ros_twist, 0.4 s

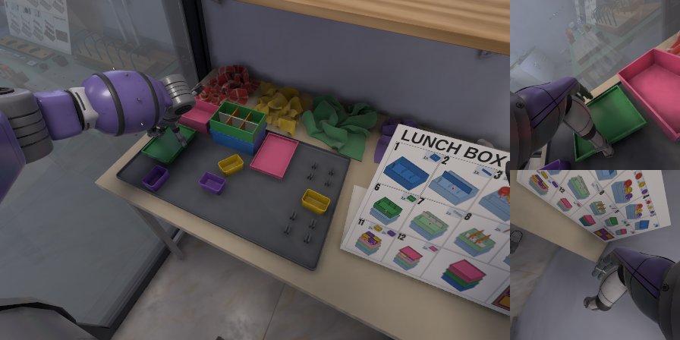R 261 -272 281, -79 -26 -55, 60 -48 -64, 46, tips 15 16 124, 21 78 125, 4 78 125, -12 79 122. L 491 475 36, 0 0 -100, -3 -100 0, 71, tips 15 12 123, 16 -104 124, 6 -44 74, -10 -40 66. Base. Head 24 54. Camera 135 30 566, 54 24 -81, 41 -91 0

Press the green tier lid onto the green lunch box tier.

right_twist: {linear: {x: 0.000, y: 0.000, z: 0.000}, angular: {x: 0.00, y: 0.00, z: 0.00}}
right_gripper: {position: 0.046}
right_thumb: {thumb_x: 0.000, thumb_y: 0.000, thumb_z: 0.000}
right_index: {index_x: 0.000, index_y: 0.000, index_z: 0.000}
right_middle: {middle_x: 0.000, middle_y: 0.000, middle_z: 0.000}
right_ring: {ring_x: 0.000, ring_y: 0.000, ring_z: 0.000}
left_twist: {linear: {x: 0.001, y: -0.015, z: -0.016}, angular: {x: 0.00, y: 0.00, z: 0.00}}
left_gripper: {position: 0.071}
left_thumb: {thumb_x: 0.000, thumb_y: 0.000, thumb_z: 0.000}
left_index: {index_x: 0.000, index_y: 0.000, index_z: 0.000}
left_middle: {middle_x: 0.000, middle_y: 0.000, middle_z: 0.000}
left_ring: {ring_x: 0.000, ring_y: 0.000, ring_z: 0.000}
cmd_vel: {linear: {x: 0.000, y: 0.000}, angular: {z: 0.000}}
head: {pan: 0.00, tilt: 0.00}
